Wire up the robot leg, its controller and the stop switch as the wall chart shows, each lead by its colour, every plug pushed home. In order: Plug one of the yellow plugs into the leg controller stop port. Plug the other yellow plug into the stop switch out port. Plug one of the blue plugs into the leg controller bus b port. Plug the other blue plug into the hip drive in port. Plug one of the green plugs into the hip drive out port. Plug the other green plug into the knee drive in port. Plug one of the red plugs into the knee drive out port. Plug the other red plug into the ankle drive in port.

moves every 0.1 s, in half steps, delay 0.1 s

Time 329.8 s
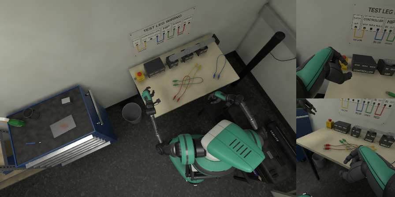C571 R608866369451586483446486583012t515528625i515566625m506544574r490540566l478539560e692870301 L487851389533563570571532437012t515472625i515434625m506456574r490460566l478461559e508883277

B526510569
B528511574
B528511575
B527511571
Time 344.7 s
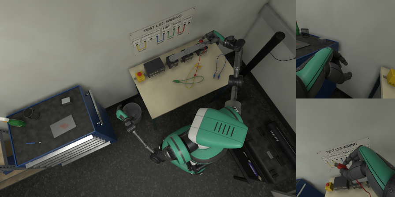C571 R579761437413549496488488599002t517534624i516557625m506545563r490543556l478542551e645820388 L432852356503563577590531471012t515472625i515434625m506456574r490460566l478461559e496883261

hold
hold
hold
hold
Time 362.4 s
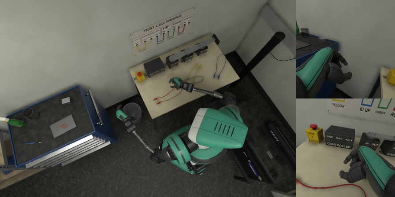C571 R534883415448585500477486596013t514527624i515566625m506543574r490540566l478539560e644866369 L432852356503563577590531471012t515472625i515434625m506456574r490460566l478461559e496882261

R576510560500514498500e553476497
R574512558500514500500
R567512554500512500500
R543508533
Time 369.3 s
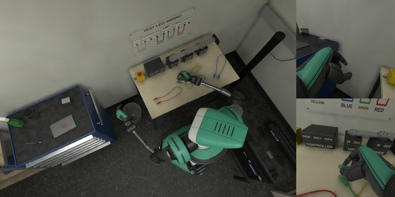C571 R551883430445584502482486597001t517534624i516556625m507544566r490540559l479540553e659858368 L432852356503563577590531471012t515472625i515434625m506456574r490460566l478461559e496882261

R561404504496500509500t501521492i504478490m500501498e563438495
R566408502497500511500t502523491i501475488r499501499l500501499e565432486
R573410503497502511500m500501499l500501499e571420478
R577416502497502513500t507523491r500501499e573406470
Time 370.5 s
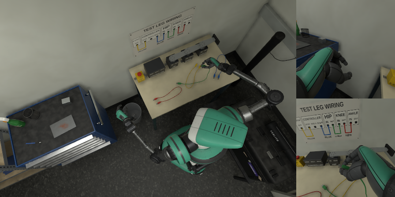C571 R597833431428570500487486598001t518534624i517556625m507545563r490543556l478542551e691796344 L431852356503563578590531471012t515472625i515434625m506456574r490460566l478461559e496882261

R595452508498500509500
R593454508498498509500
R588456507498500507500
R586456508498500507500
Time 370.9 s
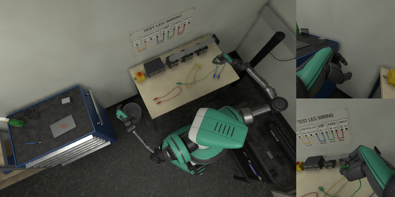C571 R616822433424565500489486598001t518534624i517556625m507545563r490543556l478542551e695800334 L432852356503563577590531471012t515472625i515434625m506456574r490460566l478461559e496882261

R584458508498500509500t502523491i503478490
R580458507498500509500t502515495i502486494
R574458507498500507500t501510497i500490497
R570456508499500504500i500490496
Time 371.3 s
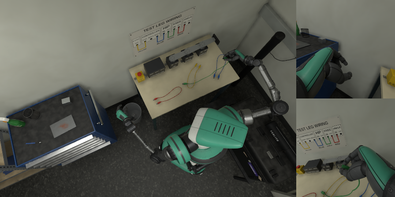C571 R633813434420560500490487599001t519534624i517556626m507545563r490543556l478542551e697803330 L432852356503563577590531471012t515472625i515434625m506456574r490460566l478461559e496882261

R564454507499500504500e500514510
R559454506499500504500e499514515
R551450506499500504500
R545446506
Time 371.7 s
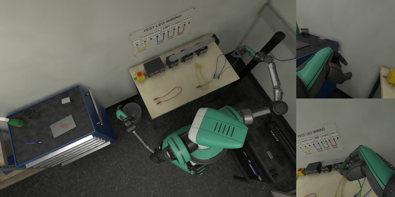C571 R647804436418557499490487599002t519534624i516557625m507545563r490543556l478542551e697805332 L432852356503563577590531471012t515472625i515434625m506456574r490460566l478461559e496883261

R534442504
R526440504
R519438502
R513438501
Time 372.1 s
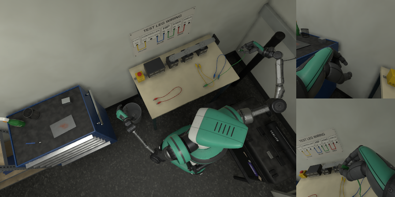C571 R654792437418557499490487599002t519534624i516557625m507545563r490543556l478542551e696805337 L432852356503563577590531471012t515472625i515434625m506456574r490460566l478461559e496883261

R509442502
R502446501t500512496i502489496
R500454500t500511497i502490497
R500464500t500512496i502489496
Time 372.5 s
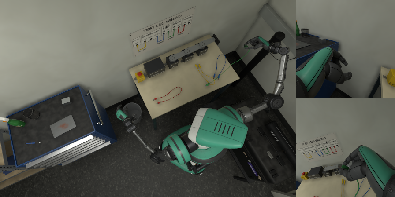C571 R657781437418557499491488599002t519534624i516557625m507545563r490543556l478542551e693806345 L432852356503563577590531471012t515472625i515434625m506456574r490460566l478461559e496883261

R502480501t499511497i501490497
Ri501489496
hold
R500498498
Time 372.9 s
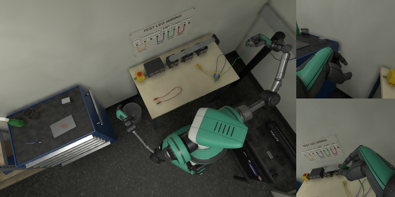C571 R657776437418557500491487599002t518534624i516557626m507545563r490543556l478542551e691808350 L432852356503563577590531471012t515472625i515434625m506456574r490460566l478461559e496883261

hold
hold
hold
hold
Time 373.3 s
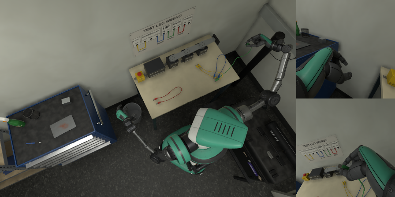C571 R657776437418557500491487599002t518534624i516557625m507545563r490543556l478542551e691808350 L432852356503563577590531471012t515472625i515434625m506456574r490460566l478461559e496883261

hold
hold
hold
hold
hold
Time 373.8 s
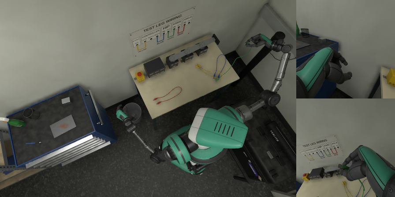C571 R657776437418557500491487599002t518534624i516557625m507545563r490543556l478542551e691808350 L432852356503563577590531471012t515472625i515434625m506456574r490460566l478461559e496883261

hold
R491488513e471530557
R482476527e439542604 Le502500500
R471466542t500512496i502488496
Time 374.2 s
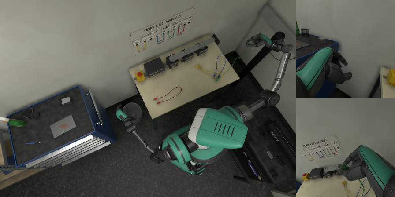C571 R657775437418557500491487599002t518534624i516557625m507545563r490543556l478542551e690810354 L432852356503563578590531471012t515472625i515434625m506456574r490460566l478461559e496882261

R464456546t500515495i502486495
R461444541500500500500t501517494i503483494
R463436532t501519493i504481492
R465434525t501522491i504478490
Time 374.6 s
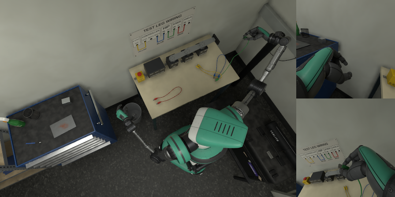C571 R651767446417556499491488599001t518534624i516557626m507545563r490543556l478542551e674809372 L432852356503563577590531471012t515472625i515434625m506456574r490460566l478461559e497882261

R468436520t501524490i502476488
R473444515t502524490i500476488
R478456512t504524490
R489474505
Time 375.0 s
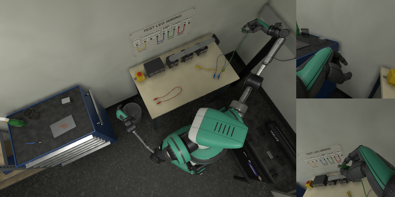C571 R644754450417556499490488599001t517535624i518556626m507545563r490543556l478542551e663794377 L432852356503563577590531471012t515472625i515434625m506456574r490460566l478461559e497882261

Rt503521492i503480491
Rt502513495i502487495
Rt501510497i502491497
hold
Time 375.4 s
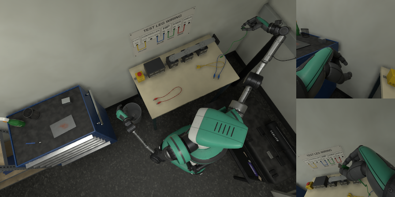C571 R643751451417556500491487599001t519534624i516557625m507545563r490543556l478542551e661790377 L432852356503563577590531471012t515472625i515434625m506456574r490460566l478461559e497882261

R498498500i501490496
hold
hold
hold
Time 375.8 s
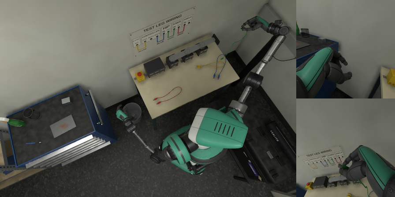C571 R643751451417556500491487599002t519534624i516557625m507545563r490543556l478542551e661790377 L432852356503563577590531471012t515472625i515434625m506456574r490460566l478461559e497882261

hold
hold
hold
hold
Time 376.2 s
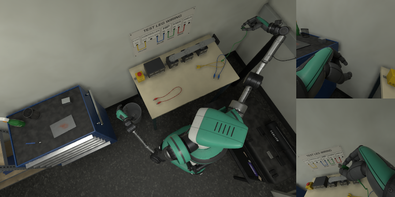C571 R643751451417556500491487599002t519534624i516557625m507545563r490543556l478542551e661790377 L432852356503563577590531471012t515472625i515434625m506456574r490460566l478461559e497882261

hold
hold
hold
Rt500511496
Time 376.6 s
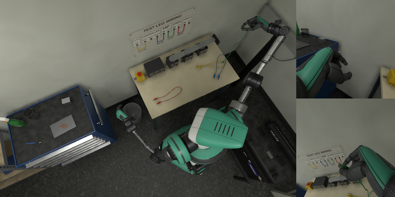C571 R643751451417556500491487599002t519534624i516557625m507545563r490543556l478542551e661790377 L432852356503563577590531471012t515472625i515434625m506456574r490460566l478461559e497882261

hold
hold
hold
hold
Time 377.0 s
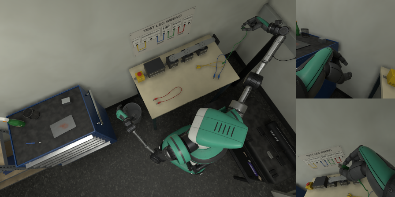C571 R643751451417556500491487599002t519534624i516557625m507545563r490543556l478542551e661790377 L432852356503563577590531471012t515472625i515434625m506456574r490460566l478461559e497882261

hold
hold
hold
hold
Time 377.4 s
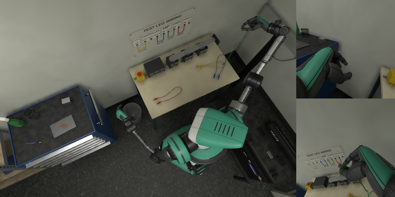C571 R643751451417556500491487599002t519534624i516557625m507545563r490543556l478542551e661790377 L432852356503563577590531471012t515472625i515434625m506456574r490460566l478461559e497882261

hold
hold
hold
hold
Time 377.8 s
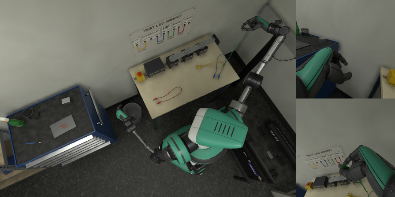C571 R643751451417556500491487599002t519534624i516557625m507545563r490543556l478542551e661790377 L432852356503563577590531471012t515472625i515434625m506456574r490460566l478461559e497882261

hold
hold
hold
Rt499511497
